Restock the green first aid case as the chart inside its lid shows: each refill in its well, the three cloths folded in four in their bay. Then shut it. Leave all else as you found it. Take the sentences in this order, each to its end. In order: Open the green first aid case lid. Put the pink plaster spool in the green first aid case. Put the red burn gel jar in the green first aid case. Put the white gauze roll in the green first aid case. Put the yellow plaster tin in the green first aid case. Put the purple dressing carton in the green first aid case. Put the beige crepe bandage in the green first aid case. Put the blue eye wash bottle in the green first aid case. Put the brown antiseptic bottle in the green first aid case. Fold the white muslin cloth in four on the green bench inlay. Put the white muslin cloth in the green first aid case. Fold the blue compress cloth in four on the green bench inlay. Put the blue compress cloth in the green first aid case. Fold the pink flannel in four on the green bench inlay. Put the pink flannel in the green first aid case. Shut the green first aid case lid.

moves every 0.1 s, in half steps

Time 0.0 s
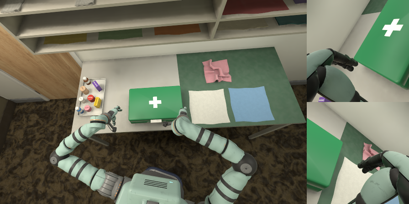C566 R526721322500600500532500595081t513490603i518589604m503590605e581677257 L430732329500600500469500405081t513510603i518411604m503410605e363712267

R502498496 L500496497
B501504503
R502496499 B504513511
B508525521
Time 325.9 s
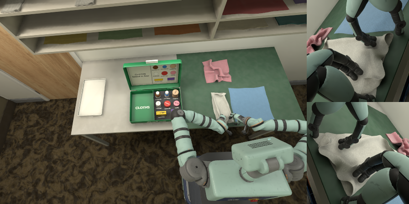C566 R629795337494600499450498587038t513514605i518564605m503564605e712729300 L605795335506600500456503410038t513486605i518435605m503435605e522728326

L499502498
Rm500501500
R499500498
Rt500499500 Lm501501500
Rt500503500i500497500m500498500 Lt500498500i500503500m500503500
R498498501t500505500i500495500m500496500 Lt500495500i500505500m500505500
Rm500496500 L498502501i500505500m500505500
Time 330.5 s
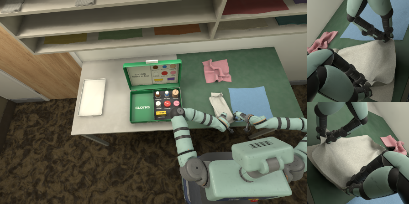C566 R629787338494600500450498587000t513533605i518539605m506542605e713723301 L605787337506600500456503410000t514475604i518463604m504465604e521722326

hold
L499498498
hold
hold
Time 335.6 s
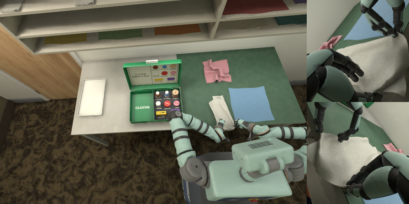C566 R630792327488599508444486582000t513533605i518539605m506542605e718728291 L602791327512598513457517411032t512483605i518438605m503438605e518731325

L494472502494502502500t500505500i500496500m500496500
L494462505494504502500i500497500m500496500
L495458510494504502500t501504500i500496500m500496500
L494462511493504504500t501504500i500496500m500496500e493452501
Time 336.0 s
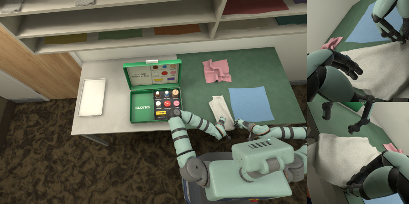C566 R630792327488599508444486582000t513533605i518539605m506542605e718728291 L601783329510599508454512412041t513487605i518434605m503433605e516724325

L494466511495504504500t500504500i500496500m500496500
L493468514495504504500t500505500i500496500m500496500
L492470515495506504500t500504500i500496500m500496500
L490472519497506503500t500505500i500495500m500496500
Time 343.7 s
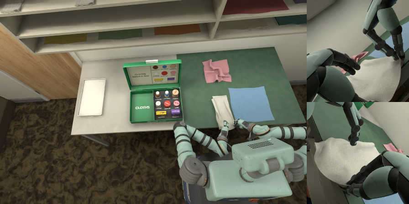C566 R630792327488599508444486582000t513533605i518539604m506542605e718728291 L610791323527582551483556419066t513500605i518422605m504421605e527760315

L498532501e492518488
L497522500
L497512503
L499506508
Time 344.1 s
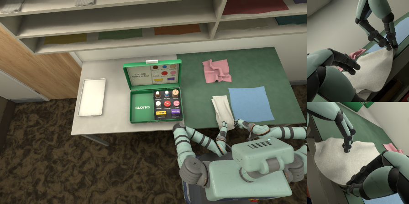C566 R630792327488599508444486582000t513533605i518539604m506542605e718728291 L609796324527582551483556419066t513500605i518422605m504421605e526762313

L499502514
L497500518
L495498522
L497498521
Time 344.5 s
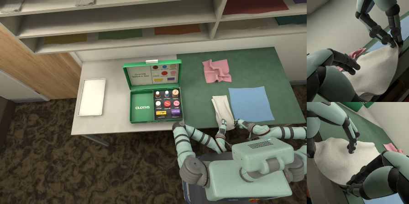C566 R630792327488599508445486582000t513533605i518539604m506542605e718728291 L609797329527582551483556419066t513500605i518422605m504421605e525760315

L499498514
L498496507
hold
hold
hold
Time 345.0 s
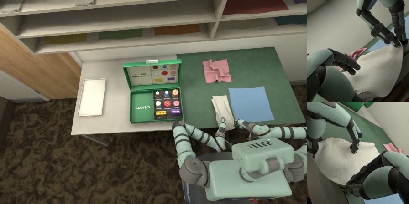C566 R630792327488599508444486582000t513533605i518539604m506542605e718728291 L609797331527582551483556419066t513500605i518422605m504421605e525758315

L499494496t500498500i500501500m500501500
L498492494t500491501i500506501m500503500e503494503
L498492494t500496500i500504500m500504500
L499492496t500492500i500505500
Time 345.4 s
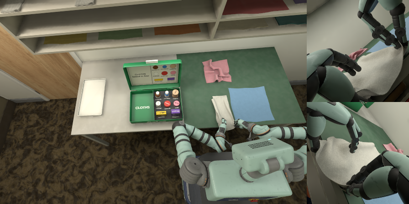C566 R630792327488599508444486582000t513533605i518539604m506542605e718728291 L609796330527582551483556419057t513495605i518426606m504424605e525758316

L497492497t500502499i500499499
L496490495t500498500i500503500m500505500
L498490494t500494500i500505500m500504500
L499492496t500498500i500502500m500502500
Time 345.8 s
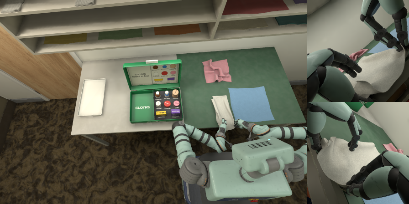C566 R630792327488599508444486582000t513533605i518539604m506542605e718728291 L609794330527582551483556419049t513491605i518430606m504429605e525758316

L499492496m500501500
L498490494t500493499i500505499m500505499
L496490493t500499500i500502500m500502500
L498492494t500496500i500505500m500505500
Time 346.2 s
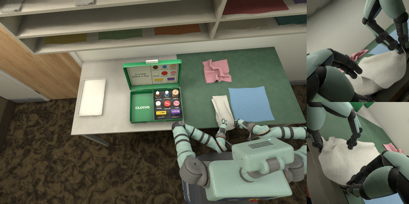C566 R630792327488599508444486582000t513533605i518539604m506542605e718728291 L609793329527582551483556419043t513488604i518432605m504431605e525758315

L498492494t500497500i500504500m500505500
L498490494
Lt500493500i500504500m500502500
Lt500499500i500501500m500501500
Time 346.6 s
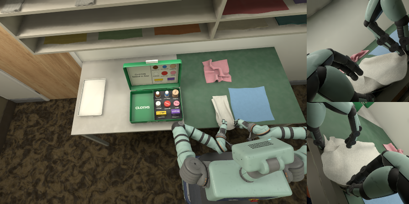C566 R630792327488599508444486582000t513533605i518539604m506542605e718728291 L609792328527582551483556419034t513483604i518437605m504436605e524759315

Lt500495499i500504500m500502500
Lt501486497i500510498m500506499
L497496497t500501500i500500501m500501500
Lt500492499i500504500m500503500
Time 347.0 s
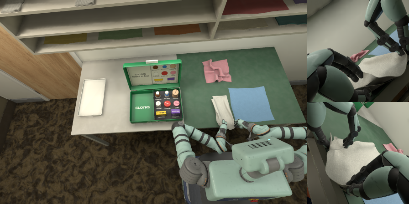C566 R630792327488599508444486582000t513533605i518539604m506542605e718728291 L608792328527582551483556419024t513477603i518442605m504439605e524759315

Lt499506502i500496501m500500501
Lt500501501i500501500m500502500
Lt500501500i500502500m500501500
Lt500498500m500503500
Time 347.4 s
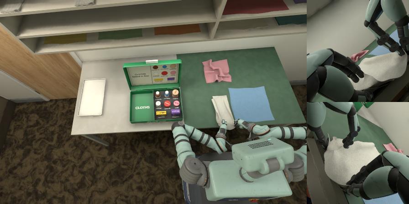C566 R630792327488599508444486582000t513533605i518539604m506542605e718728291 L608792328527582551483556419024t513478604i518443605m504441605e524759315

L497496497t500497500i500501500m500501500
Lt501489497i500506498m500504499
L496498498t500501500i500501500m500501500
Lt500494498i500505499m500503499
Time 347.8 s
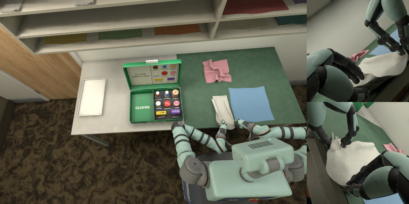C566 R630792327488599508444486582000t513533605i518539604m506542605e718728291 L608792328527582551483556419016t513473603i518446605m504444605e524759315

Lt501487495i500510497m500505498
L499498496t503475490i499517494m500509497
hold
L497500497i499511496m500506499
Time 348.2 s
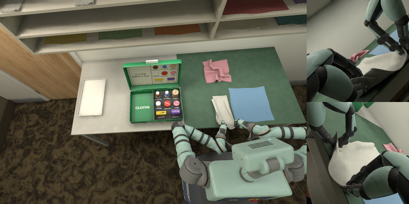C566 R630792327488599508444486582000t513533605i518539604m506542605e718728291 L608792327527582551483556419000t513464601i517452603m504450603e524759315

L496500495t502483492i500513495m500505499
Li500515494m500505498
L497498497t503482491m500506498
L497500497t502481491i500516494
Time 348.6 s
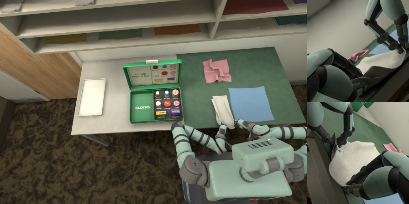C566 R630792327488599508444486582000t513533605i518539604m506542605e718728291 L608793327527582551483556419000t513464601i517452604m504452603e524760314

Li500516493m500506498
Lt502480490i499517493m500507498
Lt501479489
hold
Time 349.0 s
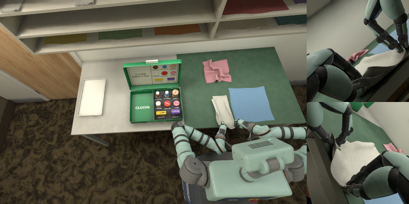C566 R630792327488599508444486582000t513533605i518539604m506542605e718728291 L608793327527582551483556419000t512464602i514452604m504453604e524760314

Li503518492m501507497
Lt504478489i503518492
hold
Lm500507497
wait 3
R498494501 L496492501498500501500e499486508
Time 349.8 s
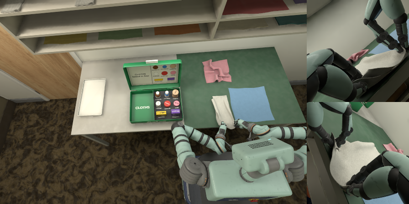C566 R630792327488599508444486582000t513533605i518539604m506542605e718728291 L608793327527582551483556419000t513464602i515452605m504453604e524760314

R498488504499500498500 L495486504496502501500
R498482510499500496500 L497480508494504502500
R499478514499502496500 L495476512493504504500
R499474517 L495472515491504505500
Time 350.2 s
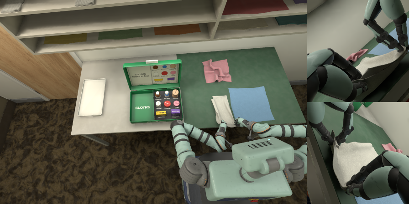C566 R630789329490599507445488582000t513533605i518539604m506542605e717726293 L607789329526585547480552417000t513464602i515452605m504453604e522754317

R499470520499502498500e493472514 L496468517491504505500
R499468520 L496466520491504505500
R497468521500502497500 L494466521491504505500e487448519
R498466523500504497500 L493466522493504504500e487446519
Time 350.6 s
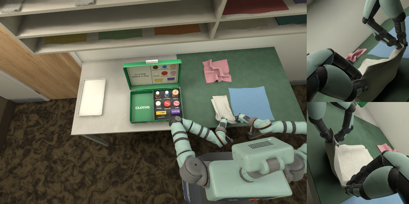C566 R630783334491599507446489583000t513533605i518539605m506542605e716720295 L606783334524589540475545414000t513464602i515452605m504453604e520745321

R497464524500504500500 L494464524492504507500
R497464527 L494460526492504507500
R498462528503504500500 L494458529491504505500
R498458531505506503500 L493456532490504506500
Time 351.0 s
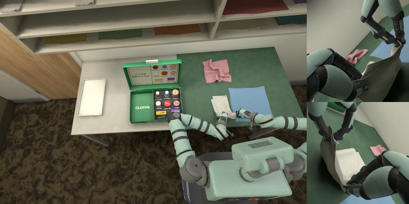C566 R630775341491599508448489585000t513533605i518539605m506542605e715716297 L605775340521592533470538412000t513464602i515452605m504453604e517734324

R496456535507506505500 L492454536488504508500e487434506
R497454537507506505500 L493452541489504509500e488434505
R497450539510508505500 L494450542491504508500e489442502
R496448538510508505500 L491448542491502505500
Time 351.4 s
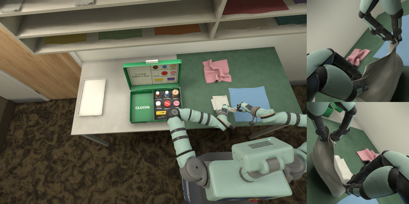C566 R629765350488598513453482587000t513534605i518539605m507542605e714712298 L604766349516596525465529411000t513464603i515452605m504453604e515720325

R494446536510506505500 L490444540493502504500t503477488
R495444534510504505500 L489444536495502504500
R495444531507504505500 L488442532
R491440529505504503500 L486438530i501519492
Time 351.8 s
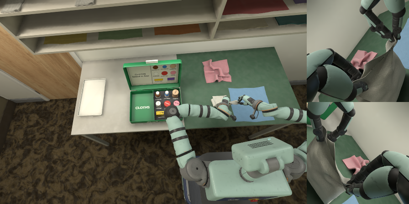C566 R628753358484597519457476587000t514534605i519540605m507542605e713708299 L602754357514597520464524410000t513464603i515452605m504453604e512711324

R488438529507504502500 L484438530504498499500
R485436529 L481436530506496498500m500508496
R482432526504502502500 L481432527506496498500
R480432520507504502500 L479434518506496498500t500476487
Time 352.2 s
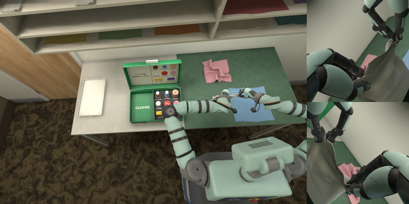C566 R625739365483596523460472587000t513534605i519539605m507543605e709704303 L599740364515596524466527410000t516465603i520453605m503454604e510704322

R478434511507502502500e477472517 L478436511507496499500
R475436505507502502500 L475438505507498499500
R472438498507502502500 L472438498507498496500
R469442495507502502500 L468440496507498496500i496519491
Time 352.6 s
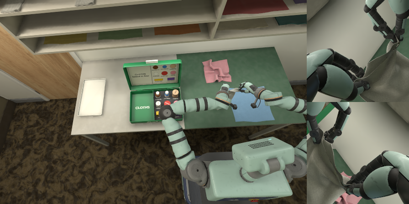C566 R620726367482594528462468587000t513534605i518540605m507543605e705698306 L594726366516594529468533411000t517464603i521453605m503457603e505697319

R465442496507502502500 L463440497507498499500
R459442495508502503500 L459442495507498499500
R456442495508502503500 L455444494509496498500
R455444494508502503500 L452444494509496498500
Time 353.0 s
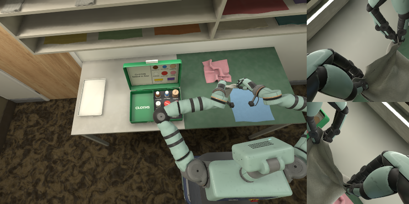C566 R611713367480592533464462585000t513534605i518539605m507543605e699693310 L585714365517592535471538413000t515463603i517452605m503458602e498692314

R452448494508502503500 L451446495509498498500
R459458495508502503500 L459458495507500496500
R470468496507502502500 L470470496506500498500
R486482496 L485484497
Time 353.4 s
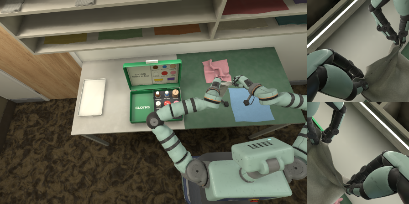C566 R602704366479590538466457584000t513534605i518539605m507543605e691688314 L576705365519590540472544415000t515463603i517452605m503458602e491690308

L496492498
hold
hold
hold
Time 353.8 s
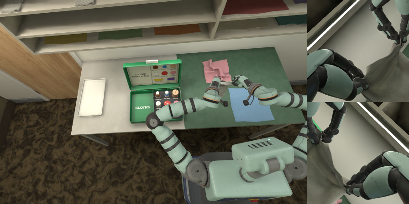C566 R602704366479590538466456583000t513534605i518539605m507543605e691688314 L576704365519590540472544415000t515463603i517452605m503458602e490690307

hold
hold
hold
hold
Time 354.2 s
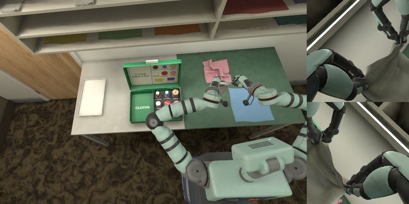C566 R602704366479590538466456583000t513534605i518539605m507543605e691688314 L576704365519590540472544415000t515463603i517452605m503458602e490690307

hold
hold
hold
hold
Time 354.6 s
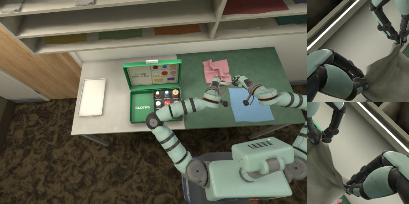C566 R602704366479590538466456583000t513534605i518539605m507543605e691688314 L576704365519590540472544415000t515463603i517452605m503458602e490690307

hold
hold
hold
hold
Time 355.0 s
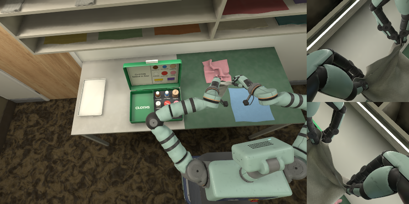C566 R602704366479590538466456583000t513534605i518539605m507543605e691688314 L576704365519590540472544415000t515463603i517452605m503458602e490690307

hold
hold
hold
hold
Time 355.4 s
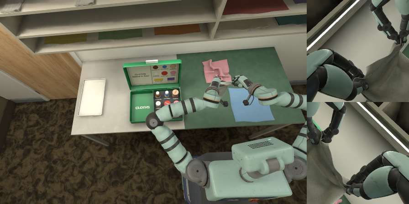C566 R602704366479590538466456583000t513534605i518539605m507543605e691688314 L576704365519590540472544415000t515463603i517452605m503458602e490690307

hold
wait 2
B500502500
B500508500
B500516500
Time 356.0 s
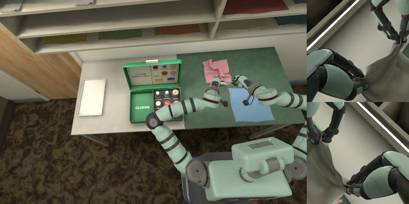C566 R601704366478590538466456583000t513534605i518539605m507543605e689688314 L575704365518590540472544415000t515463603i517452605m503458602e489690307

B500524500
B500532500
B500539500
R496496498 B500545500
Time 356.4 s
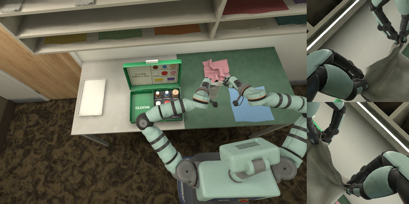C566 R587704365479590538466456583000t513534605i518539605m507543605e675688314 L561704365518590540472544415000t515463603i517452605m503458602e475690307

B500551500
B500556500
B499560500
B499564500
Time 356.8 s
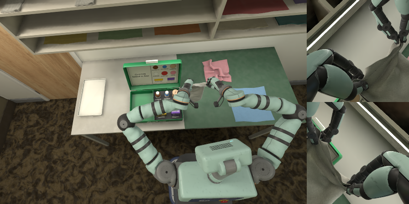C566 R563704365479590538466456583000t513534605i518539605m507543605e651688312 L536704364518590540472544415000t515463603i517452605m503458602e450690306

B500567500
B500568500
B500569500
B500569500
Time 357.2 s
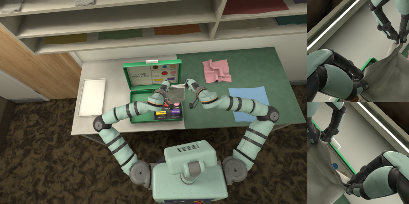C566 R532704364479590538466456583000t513534605i518539605m507543605e621688311 L506704363519590540472544415000t515463603i517452605m503458602e420690305

B500568500
B500566500
B500562500
B499558501
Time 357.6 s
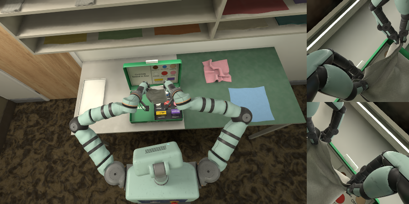C566 R502704363479590538466456583000t513534605i518539604m507543605e592688310 L476704362519590540472544415000t515463603i517452605m503458602e391690304

B499554501
B500549500
B500543500
B500535500
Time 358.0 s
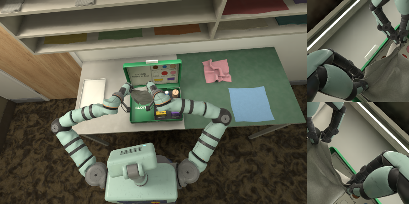C566 R479704362479590538466457583000t513534605i518539605m507543605e569688310 L453704361519590540472544415000t515463603i517452605m503458602e369690303

B500528500
B500521500
B500513500
hold
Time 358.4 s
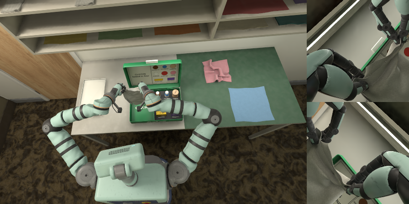C566 R470704361479590538466456583000t513534605i518539605m507543605e560688309 L443704361519590540472544415000t515463603i517452605m503458602e359690303

hold
hold
hold
hold
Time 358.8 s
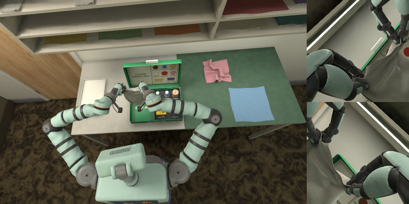C566 R471704362479590538466456583000t513534605i518539605m507543605e559688309 L444704361518590540472544415000t515463603i517452605m503458602e359690303

hold
hold
hold
hold
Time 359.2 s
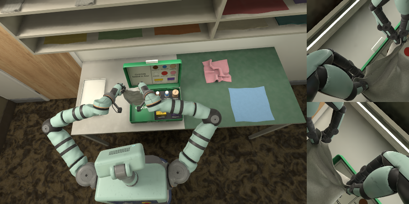C566 R470704362479590538466456583000t513534605i518539605m507543605e559688309 L444704361518590540472544415000t515463603i517452605m503458602e359690303

hold
hold
hold
hold
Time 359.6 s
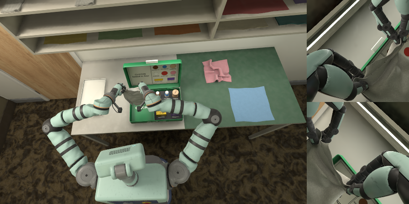C566 R470704362479590538466456583000t513534605i518539605m507543605e559688309 L444704361518590540472544415000t515463603i517452605m503458602e359690303

hold
hold
hold
hold
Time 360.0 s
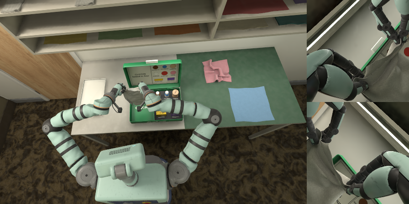C566 R470704362479590538466456583000t513534605i518539605m507543605e560688309 L444704361518590540472544415000t515463603i517452605m503458602e359690303

hold
hold
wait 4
R502512493497500500500 L502512493497500500500
R503530492494502500500 L505528490493500501500
